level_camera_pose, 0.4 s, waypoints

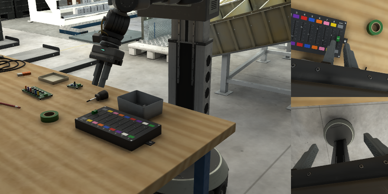R -98 190 1548, 0 100 0, -87 0 50, 110. L -162 398 1152, -30 88 -36, -76 0 65, 20. Camera 533, -1 36 93, 100 2 0
R475548637500600500413500550110 L459600538470588464424500565020

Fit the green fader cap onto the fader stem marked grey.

done
